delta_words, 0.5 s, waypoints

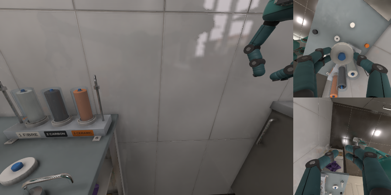R 248 33 213, 1 100 0, 26 0 -97, 16, tips 0 -17 145, 12 16 147, -12 16 147. L -470 78 234, 0 100 0, -47 0 88, 53, tips 0 35 145, 12 -34 146, -12 -34 146. Base. Camera 1075, 0 39 92, 100 0 0

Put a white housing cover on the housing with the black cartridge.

R up 1 tipaway 0 close 1t500500500i500500500m500499500 L right 116 up 19 away 70 tipaway 0 close 15t500491499i500507499m500507499 B500500500
